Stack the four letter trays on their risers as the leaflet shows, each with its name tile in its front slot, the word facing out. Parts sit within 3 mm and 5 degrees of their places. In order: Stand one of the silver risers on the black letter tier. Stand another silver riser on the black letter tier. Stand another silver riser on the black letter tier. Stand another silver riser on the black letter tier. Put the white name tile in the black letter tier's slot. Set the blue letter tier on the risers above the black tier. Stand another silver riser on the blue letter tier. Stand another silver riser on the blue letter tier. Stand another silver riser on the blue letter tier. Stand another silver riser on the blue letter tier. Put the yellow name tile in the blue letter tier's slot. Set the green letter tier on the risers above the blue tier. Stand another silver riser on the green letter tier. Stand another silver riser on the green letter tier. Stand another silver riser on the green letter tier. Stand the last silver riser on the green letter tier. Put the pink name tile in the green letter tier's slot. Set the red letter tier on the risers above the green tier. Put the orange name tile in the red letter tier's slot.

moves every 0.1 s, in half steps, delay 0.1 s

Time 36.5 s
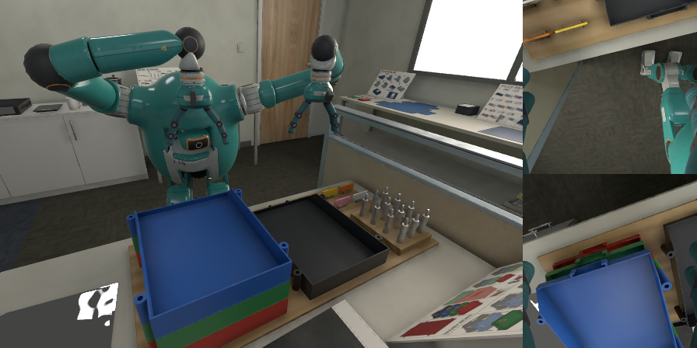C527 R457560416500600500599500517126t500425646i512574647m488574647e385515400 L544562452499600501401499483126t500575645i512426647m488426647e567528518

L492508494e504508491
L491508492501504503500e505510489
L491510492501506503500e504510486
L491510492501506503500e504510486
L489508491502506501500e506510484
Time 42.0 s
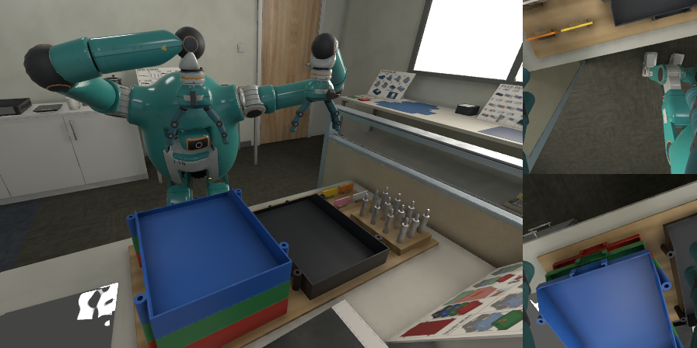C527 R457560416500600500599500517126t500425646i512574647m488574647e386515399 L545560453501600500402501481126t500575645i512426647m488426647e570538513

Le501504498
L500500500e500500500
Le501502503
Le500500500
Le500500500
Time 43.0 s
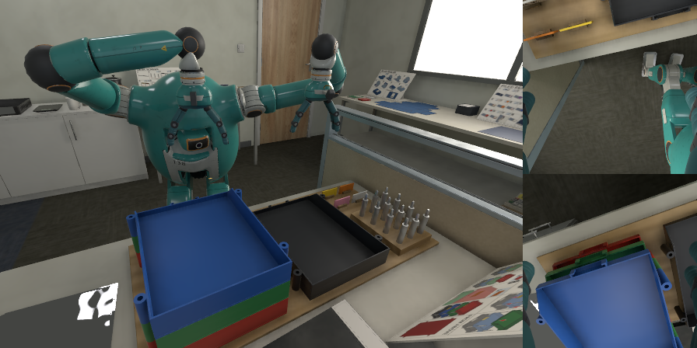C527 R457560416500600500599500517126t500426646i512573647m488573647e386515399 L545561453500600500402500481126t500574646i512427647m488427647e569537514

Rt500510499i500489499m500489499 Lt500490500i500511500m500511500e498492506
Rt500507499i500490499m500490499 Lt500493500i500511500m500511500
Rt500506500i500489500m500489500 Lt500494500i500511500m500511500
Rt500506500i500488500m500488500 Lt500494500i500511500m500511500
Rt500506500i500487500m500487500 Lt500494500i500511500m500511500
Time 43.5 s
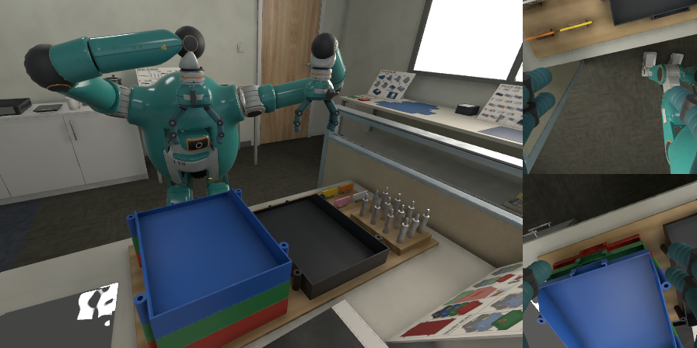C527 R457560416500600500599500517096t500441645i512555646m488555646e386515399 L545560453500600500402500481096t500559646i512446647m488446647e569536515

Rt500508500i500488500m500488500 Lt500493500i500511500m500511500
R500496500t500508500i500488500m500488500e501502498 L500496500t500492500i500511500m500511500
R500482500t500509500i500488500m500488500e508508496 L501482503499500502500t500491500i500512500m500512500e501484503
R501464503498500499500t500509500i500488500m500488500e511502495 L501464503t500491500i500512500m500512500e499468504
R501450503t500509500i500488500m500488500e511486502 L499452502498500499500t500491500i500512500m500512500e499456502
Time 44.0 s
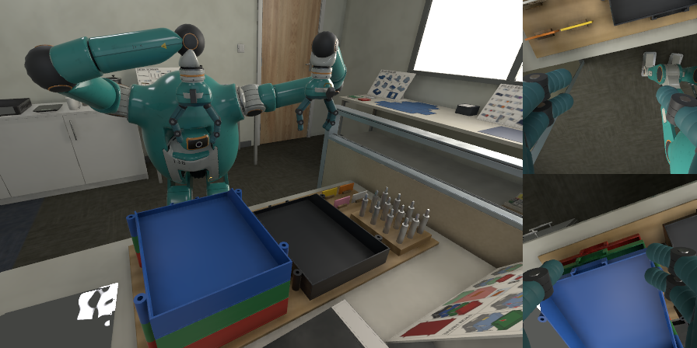C527 R457558416500600500599500517067t500452646i512536647m488536647e386516399 L545558454500600500402500481069t500548646i512462647m488462647e569535515

R499442502497500501500t500510500i500488500m500488500e510478507 L499444502498500499500t500491500i500513500m500513500e501456496
R499446502t500512500i500489500m500489500e508472510 L501446503t500489500i500513500m500513500e499458497
R502456501t500512500i500495500m500495500e502470511 L500456500t500488500i500506500m500506500e500460500
R500462500500500500500t500512500i500496500m500496500e499474512 L500462500t500487499i500505499m500505499e499460502
R500462500t500512500e500472514 L500462500498500499500t500487499e498458506
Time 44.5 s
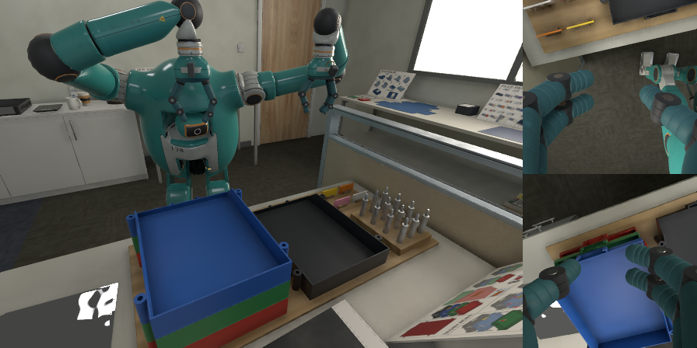C527 R457543417500600498599500517035t500468646i512520647m488520647e388509401 L545544454500600499402500481036t500533646i512479647m488479647e569523515

R500468500t500504499i500495499m500495499e499476516 L500466500t500496499i500506499m500506499e497454508
R501474498t500501500i500499500m500499500e498480518 L501472498501500498500i500501500m500501500e496448509
R501492496504500501500t500504499i500498499m500498499e498496513 L502488497504500501500t500497500i500501500m500501500e497458508
R502506494t500513496i500492497m500492497e501512506 L501504496t500487497i500507498m500507498e500486500
R501508496t500501500i500499500m500499500 Lt500496500i500499500m500499500
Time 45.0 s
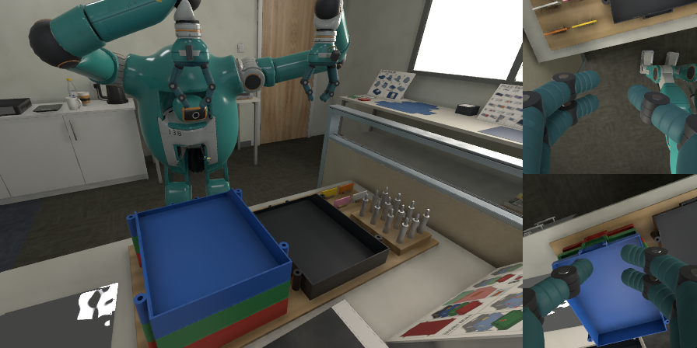C527 R457535417500600499599500517023t500478645i512517646m488517646e388504405 L545536454500600500402500481023t500524645i512483646m488483646e568510517

Rt500505498i500496499m500496499 Lt500496499i500503499m500503499
Rt500496502i500505502m500505502 Lt500503501i500496501m500496501
Lt500502501
B503502503
B514507511
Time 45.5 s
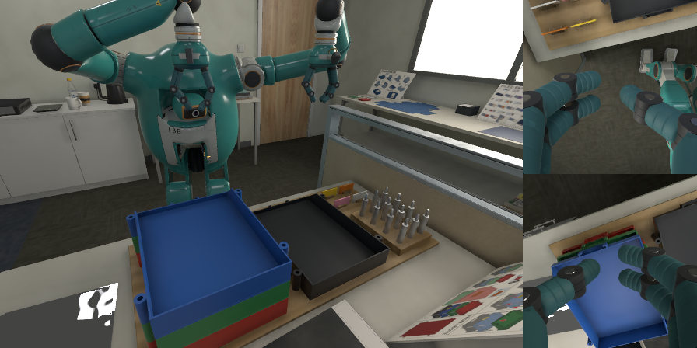C527 R457537416500600500599500517017t500482645i512516646m488516646e388505405 L545537453500600500402500481017t500518645i512484646m488484646e568511516

B527514521
B539520530
B546524535
B547525537
B543523534
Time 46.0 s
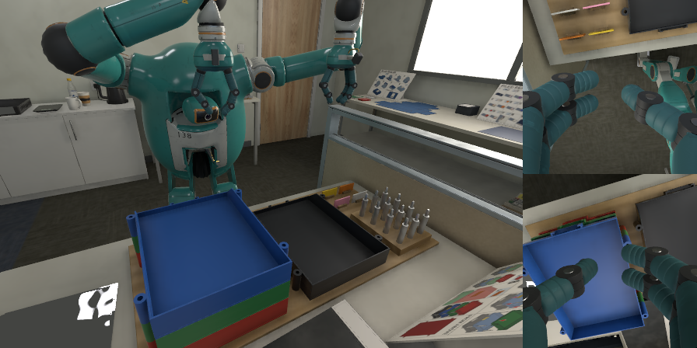C527 R476537405500600500597500526020t500481645i512518647m488518647e408505388 L560537450500600500404500473019t500519645i512483646m488483646e578511514

B535518527
B522511517
hold
hold
hold
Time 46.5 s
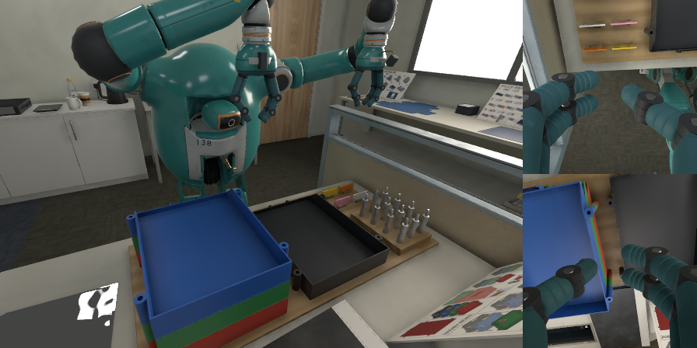C527 R497537394500600500594500534020t500481645i512518647m488518647e430505373 L577538446499600500407500465019t500519645i512483646m488483646e588511513

hold
hold
hold
hold
hold
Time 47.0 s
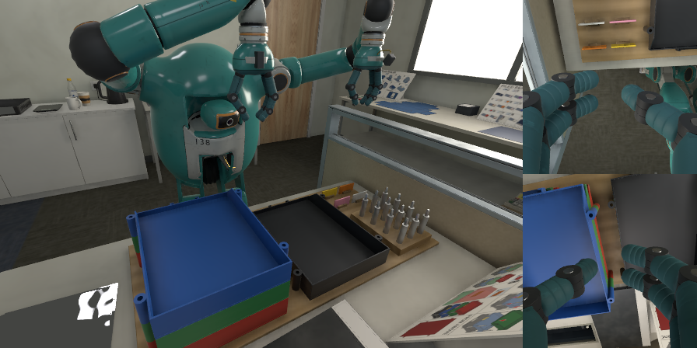C527 R495537396500600500594500534020t500481645i512518647m488518647e429505373 L576537447500600500406500465019t500519645i512483646m488483646e588511513

hold
hold
E501503
E509519
E521542
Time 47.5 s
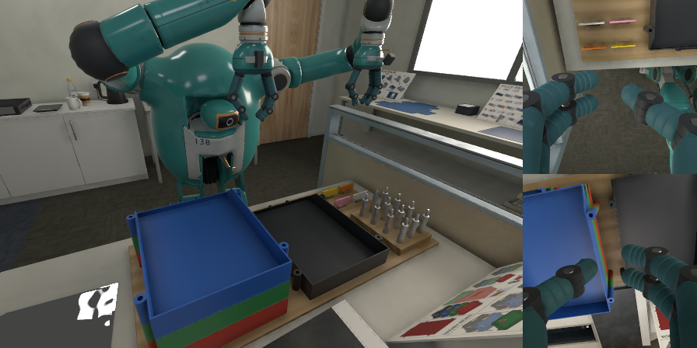C527 R495537396500600500594500534020t500481645i512518647m488518647e429505373 L576537447500600500406500465019t500519645i512483646m488483646e588511513

E530558
E528555
hold
hold
hold
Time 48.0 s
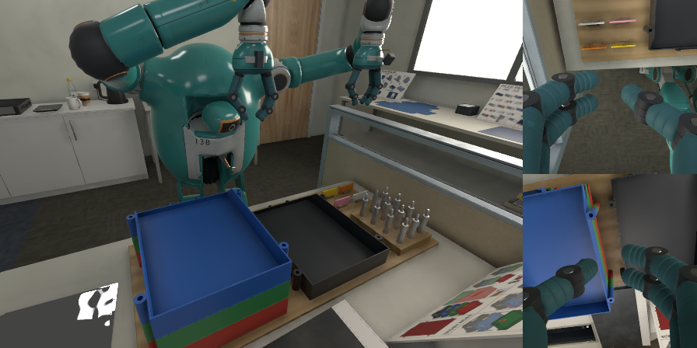C527 R495537396500600500594500534020t500481645i512518647m488518647e429505373 L576537447500600500406500465019t500519645i512483646m488483646e588511513

hold
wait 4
L500502500
L500504497500498500500
L501506494500494503500
L502508490500492503500e502502496
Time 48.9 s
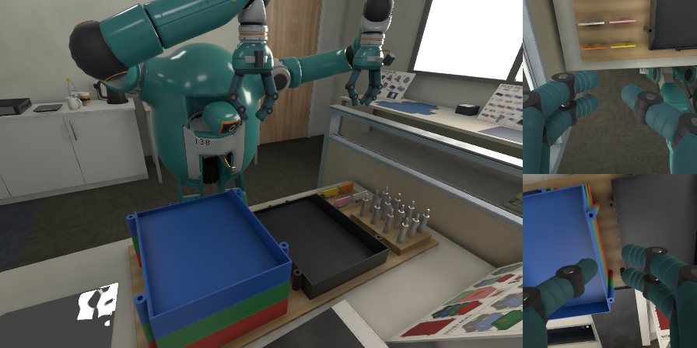C527 R495537396500600500594500534020t500481645i512518647m488518647e429505373 L576537447500600500407500464019t500519645i512483646m488483646e588511513

L503512487500492503500e504506492
L503514487500490503500e504508492
L503516485500488503500e504506492
L502520483498486504500e504508492
L502522480498484504500e505512491
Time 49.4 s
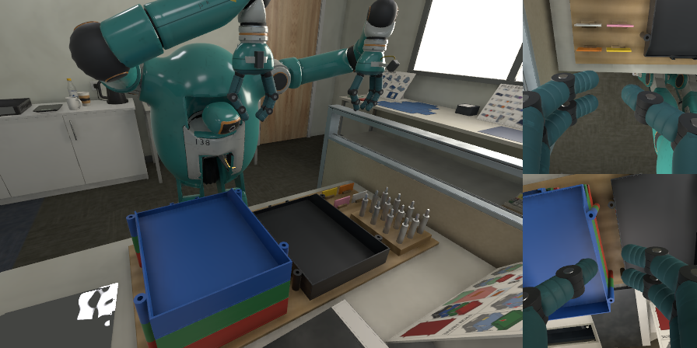C527 R495537396500600500594500534020t500481645i512518647m488518647e430506373 L576541444497600500410497456019t500519645i512483646m488483646e589512511

L504526479501482504500e506510485
L503526475501482504500e506510482
L503528475501480504500e506510485
L503532475501480504500e506512485
L503532472501478504500e505504483
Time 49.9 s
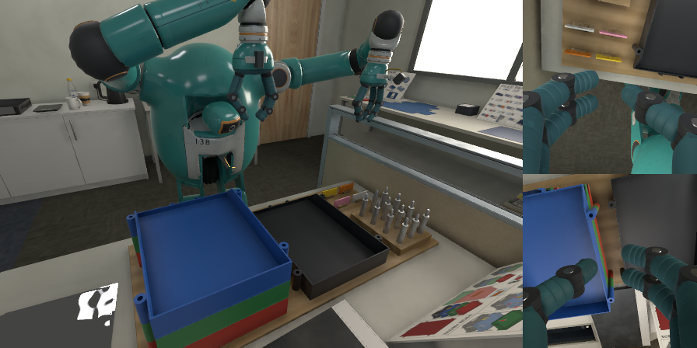C527 R495537396500600500594500534020t500481645i512518647m488518647e429505373 L577548438493600500419494441019t500519645i512483646m488483646e590515507

L502534470501478504500e506510482
L500532469501478504500
L499536470503476503500e505504478
L502536470504476502500e505502478
L500536472503476500500e505500478
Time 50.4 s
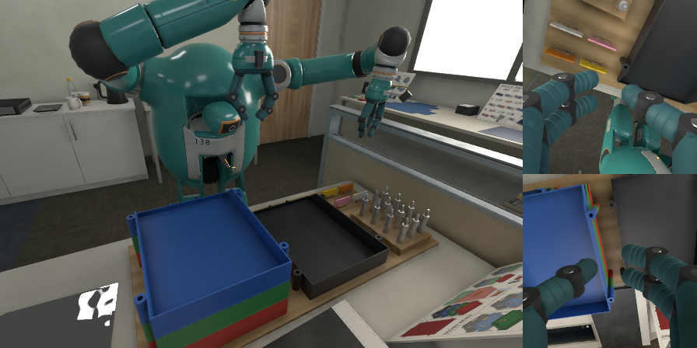C527 R495537396500600500594500534020t500481645i512518647m488518647e430505373 L577558430489599500434493425019t500519645i512483646m488483646e591516502

Re498500501 L500534472503476500500e504498479
L503534475503478500500e501496479
L504534476504478499500e502498480
L502536477504476499500e501494476
L502532477503478497500e501492479
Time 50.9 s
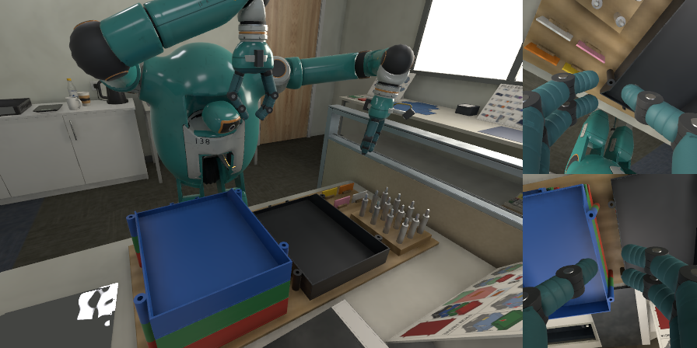C527 R495536396500600500594500534020t500481645i512518647m488518647e429505373 L577567422489599502452496412019t500519645i512483646m488483646e592516495

L505528481502478496500e499488480
L506526485503478495500e499490480
L507524487503480495500e499492480
L506526488503482495500e499492480
L508522488503482495500e499486486
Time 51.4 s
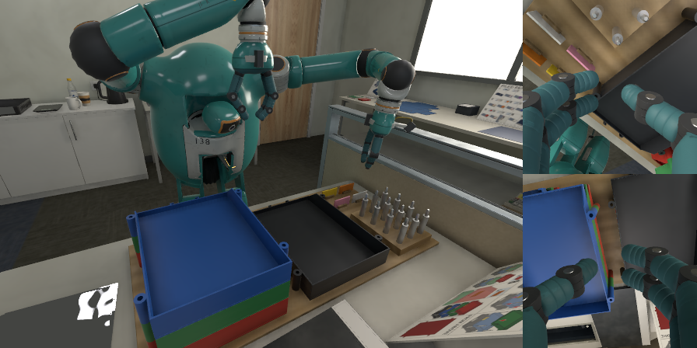C527 R495537396500600500594500534020t500481645i512518647m488518647e429506373 L578576417492600504471501404019t500519645i512483646m488483646e592514489

L511518491501484494500e497486484
L509516492501486494500e498490488
L509516495502486493500e498492488
L509514495502488496500e498492488
L509508495502490496500e498490491
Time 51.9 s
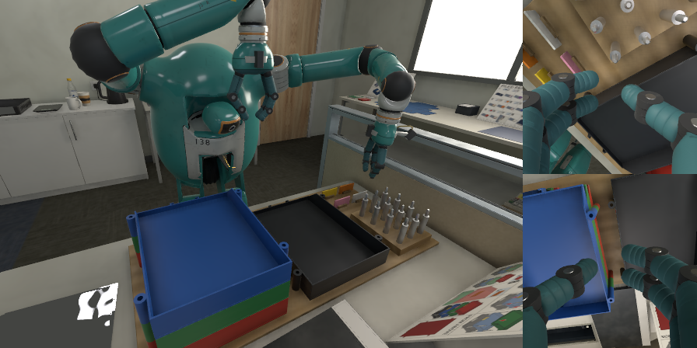C527 R495537396500600500594500534020t500481645i512518647m488518647e430506373 L581581415497600505486505401019t500519645i512483646m488483646e592511485

L507510499502490496500e499494496
L507506499499492496500e499494498
L506506501500494497500
L504504499
L502502499500498500500
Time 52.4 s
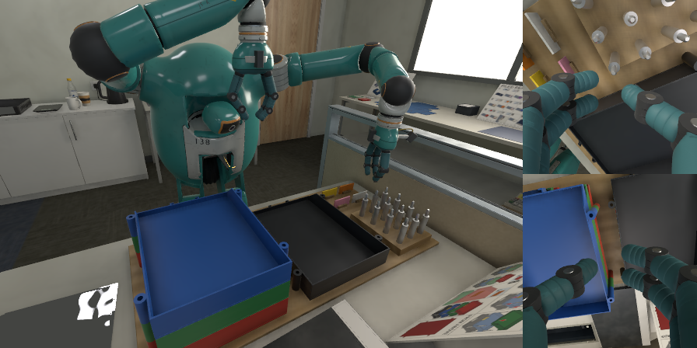C527 R495537396500600500594500534020t500481645i512518647m488518647e430506373 L583583414500600506495506400019t500519645i512483646m488483646e591510484

hold
hold
hold
R486500486t500501500i500499500m500499500e478488495 L497518500
R471500467500498500500t500504499i500496499m500496499e453476489 L494538499
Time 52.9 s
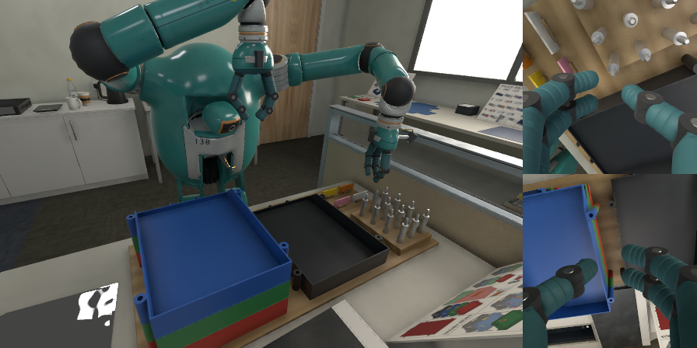C527 R495537395500600500594500534020t500481645i512518647m488518647e430506373 L583584414500600506496506400019t500519645i512483646m488483646e591510483

R452500444t500501500i500499500m500499500e425464486 L490556498500500497500
R437500422502496499500t500505499i500496499m500496499e405460487 L490568498
R426498408t500501500i500499500m500499500e394464493 L493564498e502518483
R420498405502496499500t500504499i500496499m500496499e401486495 L497554500t500496500i500503500m500503500
R422500404500496497500t500498501i500501501m500501501e412506496 L502544499i500504500m500504500
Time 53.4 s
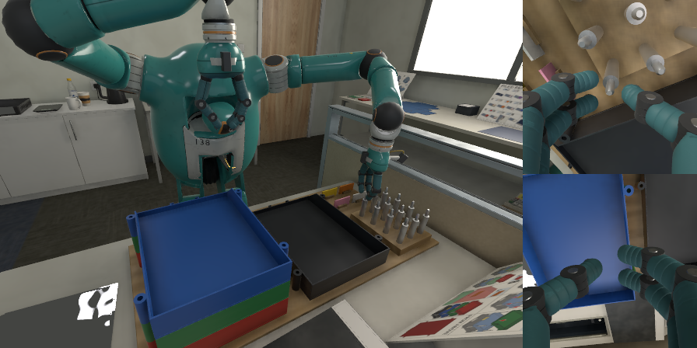C527 R478536376501600500593499536013t500485645i512514646m488514646e408497370 L581600413501600506496506400019t500519645i512483646m488483646e592515480

R421508402502496499500 L501540502t500496500i500504500m500504500
R422514404502494499500 L500520500t500496500i500504500m500504500
R423528405500494497500 Lt500496500i500504500m500504500
R430548413500494497500i500501500m500501500 L500500500t500496500i500504500m500504500
R436568421499494498500 Lt500501500i500505500m500499500
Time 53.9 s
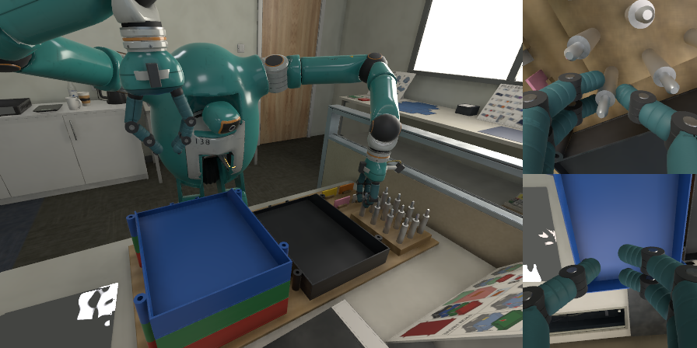C527 R456541350504600502591495541015t500483645i512515647m488515647e387502370 L581606414501600506496506400008t500513646i512488647m488488647e592518478

R450590438499496498500e460538501 Lt500496498i500502499m500502499
R462604453e469542500 L500498500t500492497i500504498m500505498
R476610470500498500500e479548499 L500484500t500491497m500506498
R486604483500496500500e486546499 L499464498t500493497
R495580494499496498500 L499442498i500505498m500506498
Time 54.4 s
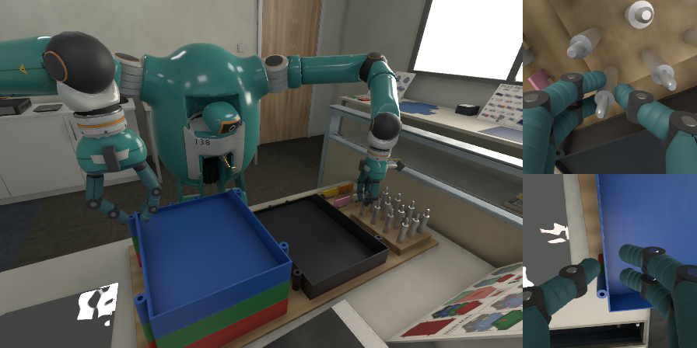C527 R445568337505600503590495544016t500483645i512516647m488516647e377514370 L581604413501600506496506400006t500511645i512489647m488488646e592517478

R499558498 L494436502i500506498
R500526500 L469442497
L440462492
L422482486t500492497m500506498
L417494487
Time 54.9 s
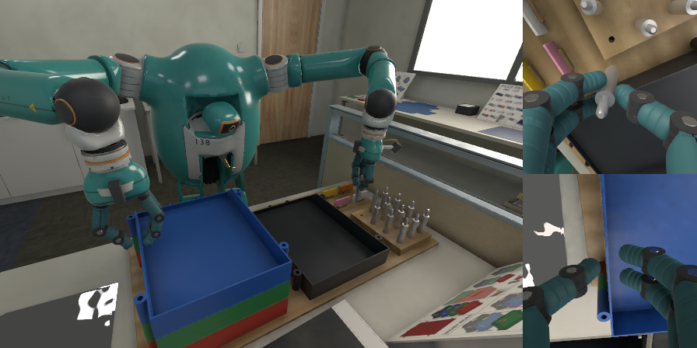C527 R444578336505600502589494545016t500483645i512516647m488516647e376520370 L572590412501600506496506400006t500512645i512489646m488488646e591512480

L417500487
L417500487m500507498e492502455
L416502488501500502500
L417502487
L417502487i500506497m500507497
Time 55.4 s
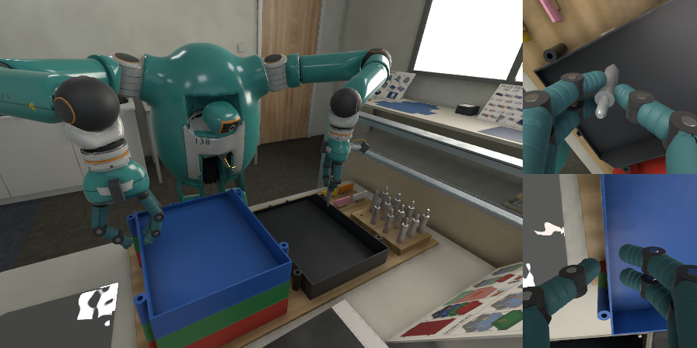C527 R444578336505600502589494545016t500483645i512516647m488516647e376520370 L549590409501600506496506400005t500512645i512489646m488489647e589514468

L417498487
L416500488t500491496
L419502489m500507497
L419500489i500506498e468506436
L417500487e463504435
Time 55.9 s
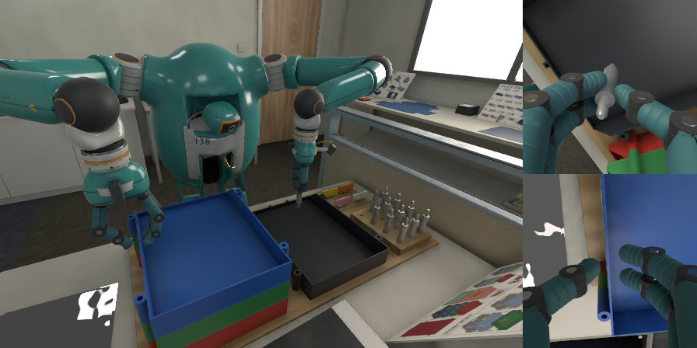C527 R444578336505600502589494545016t500483645i512516647m488516647e376520370 L526590406501600506496506400005t500511645i512489646m488489646e583518451

L417500487i500507497m500508497
L417500487
L419502489
L423500488
L436500490
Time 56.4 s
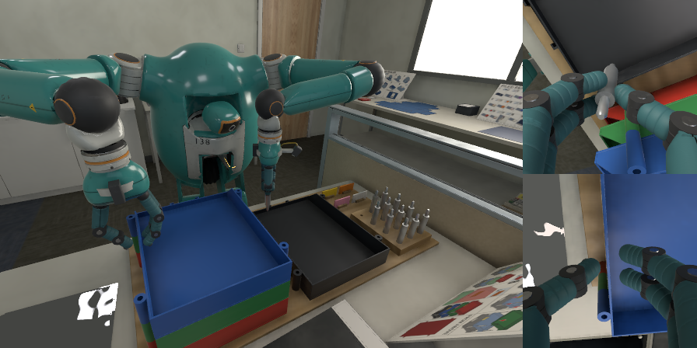C527 R444578336505600503589494545016t500483645i512516647m488516647e376520370 L503590403501600506496506400005t500511645i512490646m488489646e571521433

L454500494
L476500496
hold
L500500500
hold
L500502500
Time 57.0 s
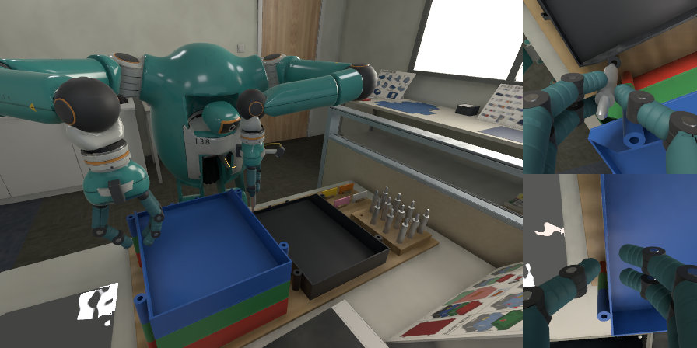C527 R444578336505600502589494545016t500483645i512516647m488516647e376520370 L495590401501600506496506400005t500511645i512490646m488489646e563522426

L500512497503500503500
L501520494504500505500
L502520496
L502518499
L500520500
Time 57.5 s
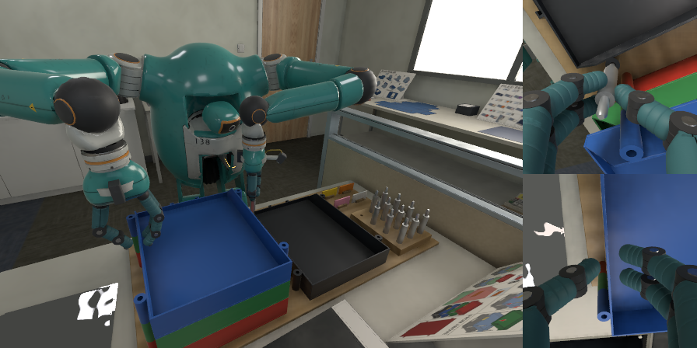C527 R444578336505600502589494545016t500483645i512516647m488516647e376520370 L495594401499600508496508400005t500511645i512490646m488489646e564525426

L498524501
L500524500e496508495
L500520500e496504495
L500512500
hold
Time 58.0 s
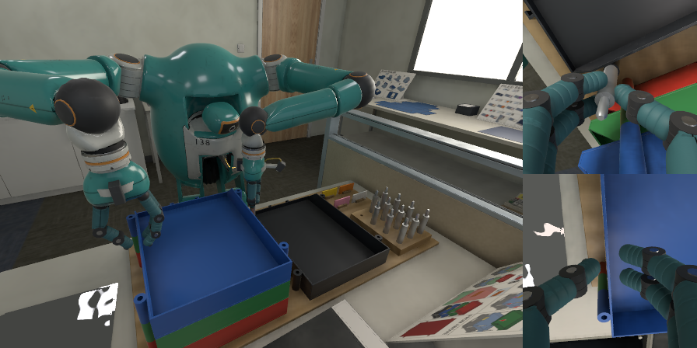C527 R444578336505600502589494545016t500483645i512516647m488516647e376520370 L495600401499600508496508400005t500511645i512490646m488489646e563527425

L501504502
hold
L500504500502500499500t500493498i500504499m500506498
L501502502t500498499i500502499m500502499
L501500502t500501500i500499500m500499500
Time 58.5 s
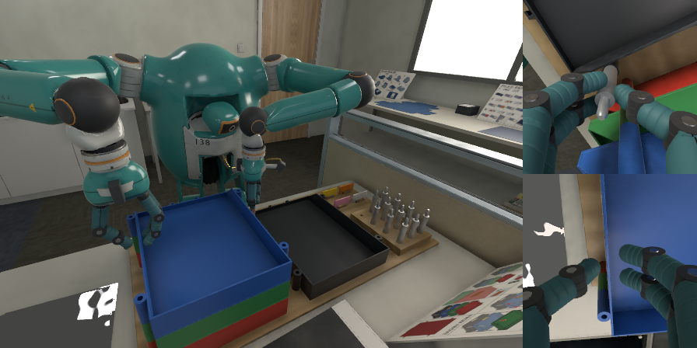C527 R444578336505600502589494545016t500483645i512516647m488516647e376520370 L495600400499600508496508400005t500511645i512490646m488489646e563527425

Lt500502500i500498500m500498500
Lt500503500i500497500m500497500
Lt500504500i500496500m500496500
Lt500505500i500495500m500495500
L500498500
L500494500i500497501
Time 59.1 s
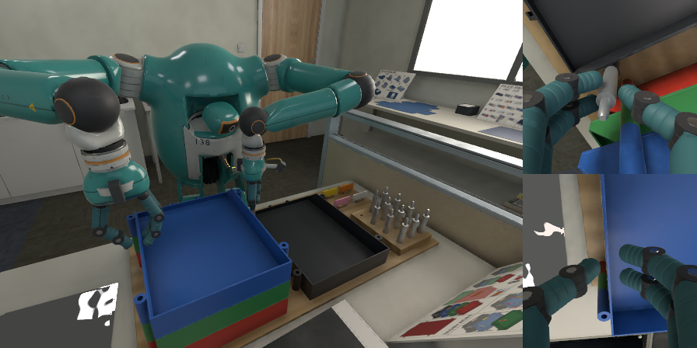C527 R444578336505600502589494545016t500483645i512516647m488516647e376520370 L495600401499600508496508400015t500517645i512485646m488484646e563527425

L500478500
L500460500
L508438501
L524428501
L564450502
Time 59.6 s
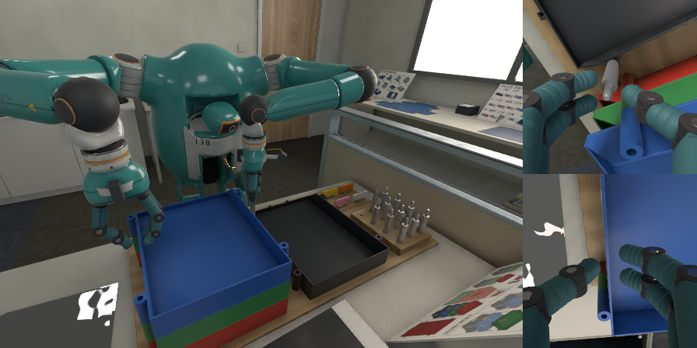C527 R444578336505600502589494545016t500483645i512516647m488516647e376520370 L496591401499600508496508400020t500519645i512482647m488482646e564522426

L601484503
L619500504500500500500
L620500506
L620500506
L622500504499502498500e540484581
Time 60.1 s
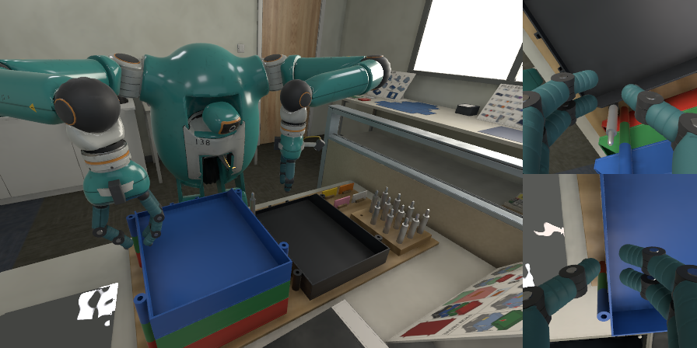C527 R444578336505600502589494545016t500483645i512516647m488516647e376520370 L522585401499600508496508400020t500519645i512482647m488482646e580517444

L622500504e533482576
L619500504499500498500e524486565
L620504506
L621496503
L619500504499500498500
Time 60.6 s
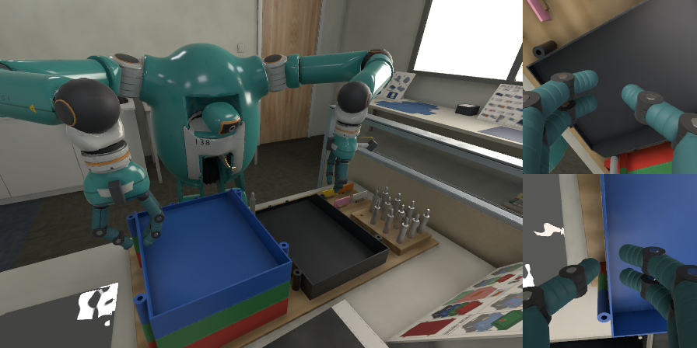C527 R444578336505600502589494545016t500483645i512516647m488516647e376520370 L555585402499600507495507400020t500519645i512482647m488482646e589514465

L619506504
L601526503499500498500
L578544504497500497500
L545550502
L517542499
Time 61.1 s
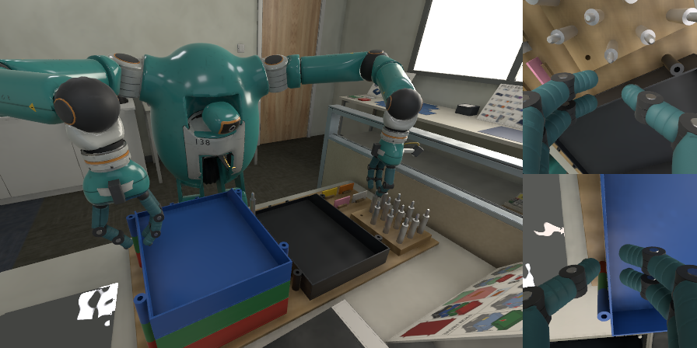C527 R444578336505600502589494545016t500483645i512516647m488516647e376520370 L584590403500600506495506400020t500519645i512482647m488482646e591516473

L503526500
hold
hold
hold
L500510500
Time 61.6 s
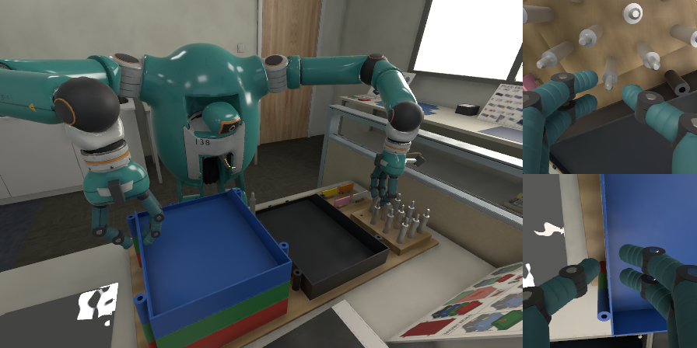C527 R444578336505600502589494545016t500483645i512516647m488516647e376520370 L586596403500600506495506400020t500519645i512482647m488482646e591518472

L500524500
L500534500
L500538500t500496500i500505500m500504500
L500534500
L499526498t500496500i500505500m500505500e498506491
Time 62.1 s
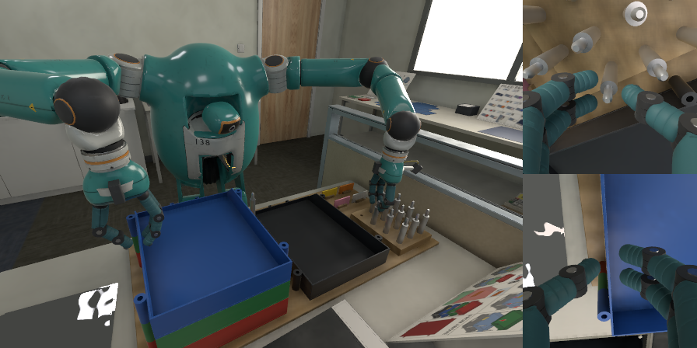C527 R444578336505600502589494545016t500483645i512516647m488516647e376520370 L586603403500600506495506400018t500518645i512483647m488482646e591521471

L500514500t500496500i500506500m500505500
Lt500496500i500505500m500505500
Lt500496500i500506500m500505500
Lt500499500i500502499m500501500
Lt500496498i500504498m500503499
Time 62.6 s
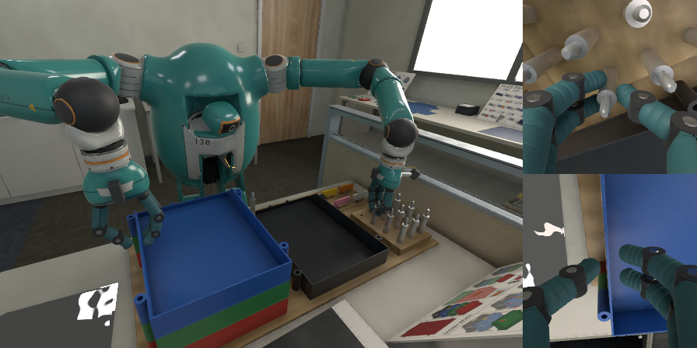C527 R444578336505600502589494545016t500483645i512516647m488516647e376520370 L586606403500600506495506400007t500513646i512490648m488489647e591522470

L500498500t500491496i500507496m500505497
L500482500t500489495i500509496m500508496
L500460500m500507497
L499440498
R500500500 L492428493t500490496
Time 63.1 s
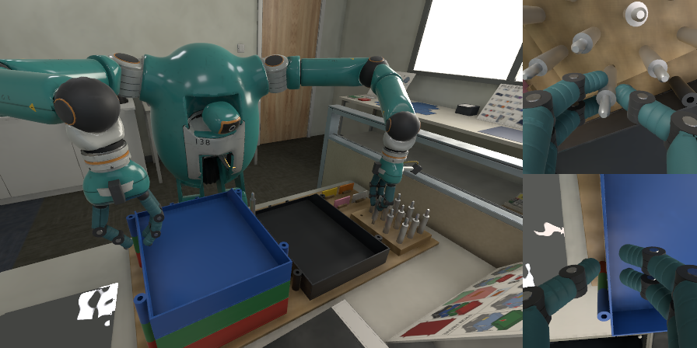C527 R444578336505600502589494545016t500483645i512516647m488516647e376520370 L586601403500600506495506400005t500512645i512490647m488490646e591520471

L470442476
L445466454
L433486443
L432496442
L433498443e477506434
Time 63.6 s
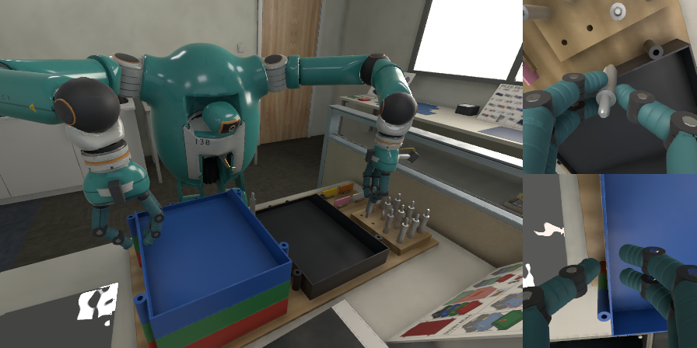C527 R444578336505600503589494545016t500483645i512516647m488516647e376520370 L574590393500600506495506400005t500512645i512490647m488490646e589517464

L433498443e472504430
L432500442
L432500442
L432500442
L433500443
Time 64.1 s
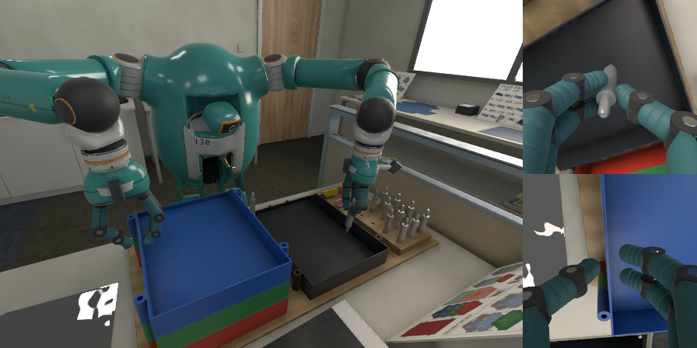C527 R444578336505600502589494545016t500483645i512516647m488516647e376520370 L555590378500600506495506400005t500512645i512490647m488490646e581520446

L431500443
L432500442
L433500443
L432498442
L433500443
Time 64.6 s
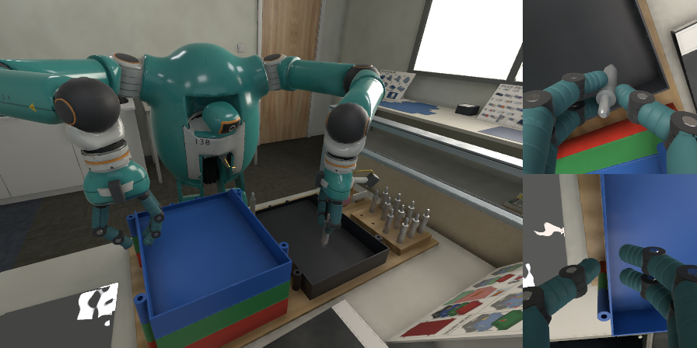C527 R444578336505600502589494545016t500483645i512516647m488516647e376520370 L536590362500600506495506400005t500512645i512490647m488490646e567523428

L435500445
L445500454
L460498466
L479498481
L493500495
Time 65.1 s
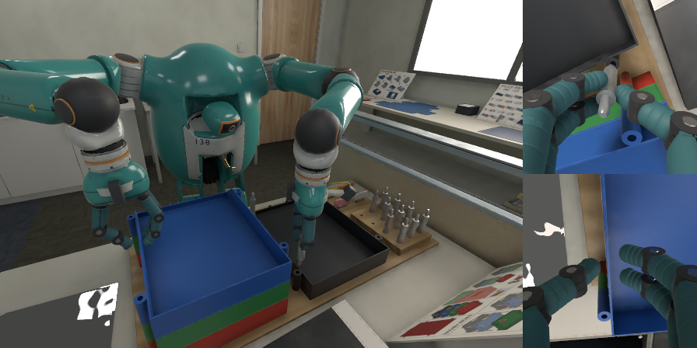C527 R444578336505600502589494545016t500483645i512516647m488516647e376520370 L521590350500600507495507400005t500512645i512490647m488490646e549524416

hold
hold
L500512503499500498500
L500524503497500497500
L500520503
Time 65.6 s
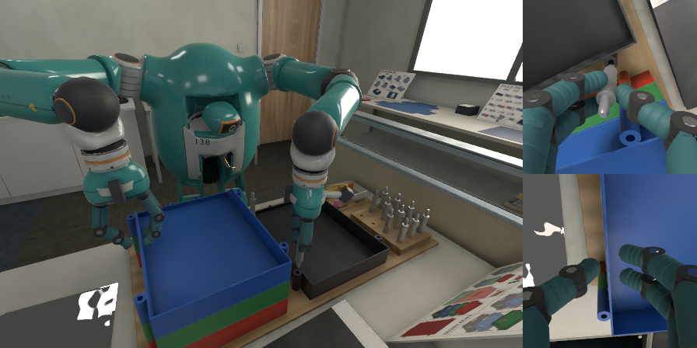C527 R444578336505600502589494545016t500483645i512516647m488516647e376520370 L521591350501600506495506400005t500512645i512490647m488490646e548525416

L501510502
L500510500
L500516500
L500520500
L500524500
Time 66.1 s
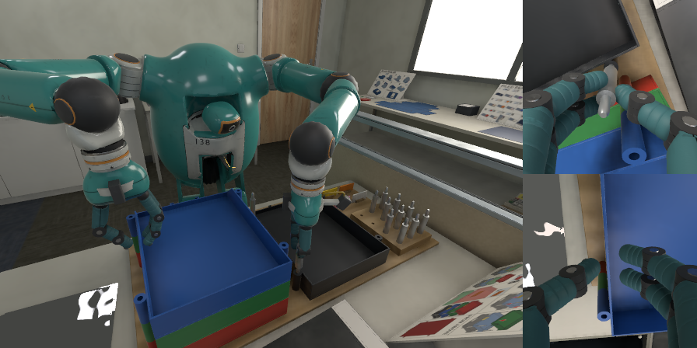C527 R444578336505600502589494545016t500483645i512516647m488516647e376520370 L521596350501600505496505400005t500512645i512490647m488490646e549527416

L500524500
L500520500
L500510500
hold
hold
Lt500493497i500507497m500505498
